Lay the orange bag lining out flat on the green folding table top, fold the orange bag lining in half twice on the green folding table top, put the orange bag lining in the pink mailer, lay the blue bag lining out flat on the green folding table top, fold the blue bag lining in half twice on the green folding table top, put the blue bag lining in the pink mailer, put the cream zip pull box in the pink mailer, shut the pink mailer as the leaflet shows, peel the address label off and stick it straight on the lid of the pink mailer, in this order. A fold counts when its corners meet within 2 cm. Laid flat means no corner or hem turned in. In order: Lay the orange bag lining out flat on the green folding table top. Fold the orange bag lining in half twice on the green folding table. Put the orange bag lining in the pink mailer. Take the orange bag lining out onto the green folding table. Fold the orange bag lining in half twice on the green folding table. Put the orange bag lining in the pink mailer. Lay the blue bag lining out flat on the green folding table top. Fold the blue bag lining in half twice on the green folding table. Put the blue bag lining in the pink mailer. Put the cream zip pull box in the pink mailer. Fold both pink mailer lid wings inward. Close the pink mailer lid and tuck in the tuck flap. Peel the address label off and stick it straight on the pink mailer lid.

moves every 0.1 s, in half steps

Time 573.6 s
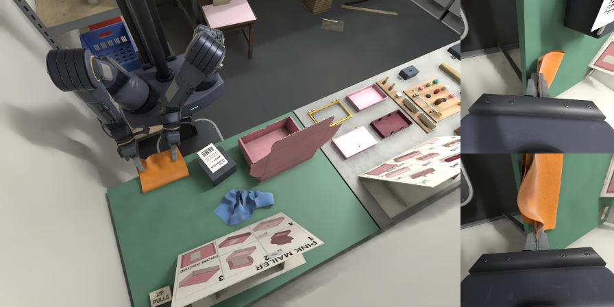C563 R403724344523583449537445425003e404599360 L435725357495579439537445425003e481614387

R506456485511500508500 L508448489513500506500
R508454485513500506500 L508450489513500506500
R506460487511500506500 L507456491511500506500
R503476494 L503472492
R502490500504500503500
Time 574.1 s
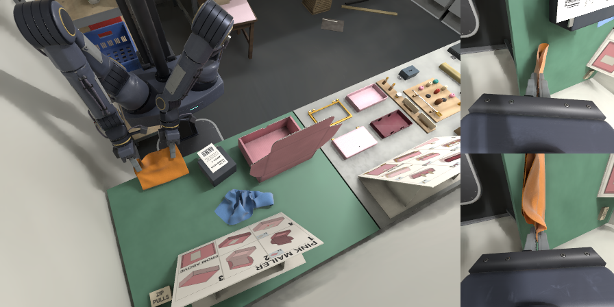C563 R405714340519588457539453421003e393585378 L437714354492585447539454420003e487601398

hold
hold
hold
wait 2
L499500504
hold
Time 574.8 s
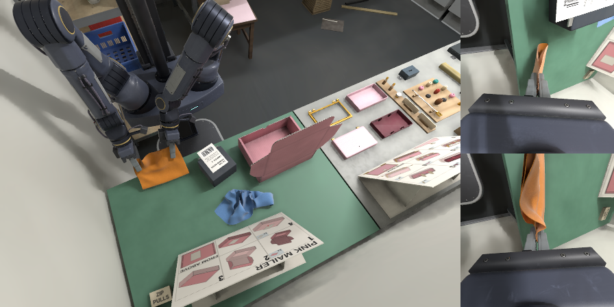C563 R405714340518589458540454421003e392585378 L437714354492585447539454420003e486601398

hold
hold
R502470500502500502500 L504468501504500503500
R504440499504500503500 L508440499506500503500
R508424501506502503500 L508424501505500505500
R508428503506500503500 L506430501506500503500
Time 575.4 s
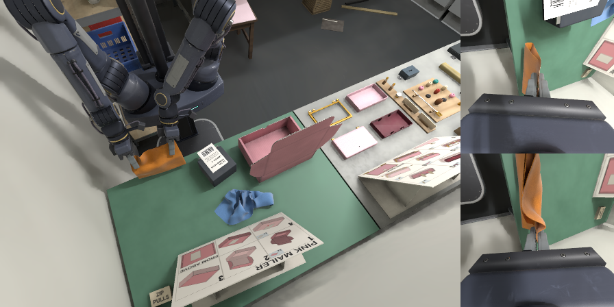C563 R406705340517590460540456419003e385579391 L438705354490586450540457419003e489594407

R512430500506500503500 L512430498506500503500
R520432501506500503500e452492566 L520432499506500503500
R530430504506500503500e442498550 L530430503
R549436507e466500535 L551438510504500501500
R575446513e510496528 L575448515502500500500
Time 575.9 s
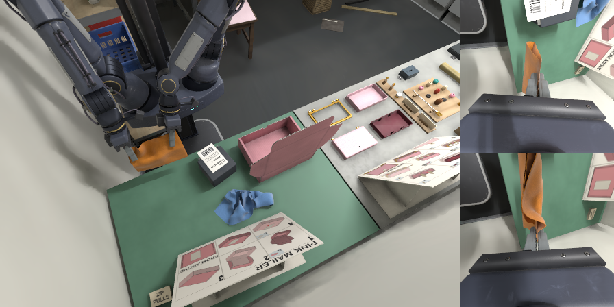C563 R412687340516592464541461417003e372577407 L444687354489588453541461417003e499588422

R592460518 L594464518
R602470523498500500500 L602472519
R602478523 L602478521498500500500
R602478523 L600478521
R604478522498498498500 L602480521498500498500
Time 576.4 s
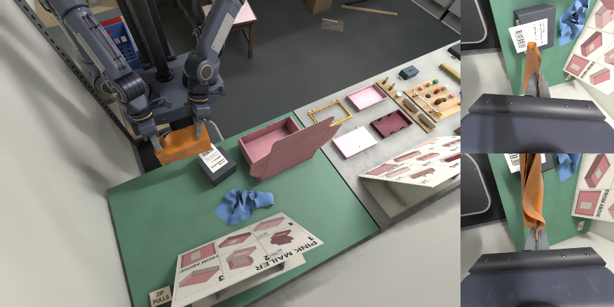C563 R437679345515592463540460418003e388577413 L470680359488587453541461418003e511586443

R604480522 L602482519
R602484519498500498500e572512521 L602484519498500498500
R603488517499500496500e572516519 L603486517499500496500
R599492517499498496500e569518514 L599490517499500496500
R597494515499498496500 L597494515499500496500
